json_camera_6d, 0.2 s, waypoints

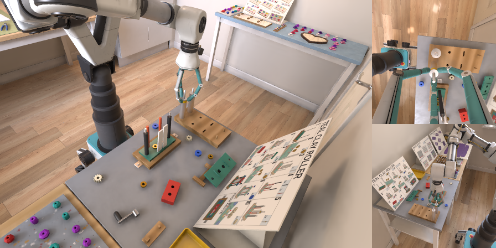R -7 -104 849, -9 72 69, 44 65 -62, 21, tips 0 -18 199, 14 8 200, -15 8 200. Base. Camera 637, 10 -72 -69
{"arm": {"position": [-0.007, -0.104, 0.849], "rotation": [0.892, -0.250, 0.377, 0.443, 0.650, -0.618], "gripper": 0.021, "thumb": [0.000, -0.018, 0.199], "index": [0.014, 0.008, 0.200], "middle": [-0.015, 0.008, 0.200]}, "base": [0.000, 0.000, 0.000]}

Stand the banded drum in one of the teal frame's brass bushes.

{"arm": {"position": [-0.007, -0.104, 0.849], "rotation": [0.892, -0.250, 0.377, 0.443, 0.650, -0.618], "gripper": 0.005, "thumb": [0.000, -0.010, 0.197], "index": [0.004, 0.002, 0.195], "middle": [-0.003, 0.002, 0.195]}, "base": [0.000, 0.000, 0.000]}
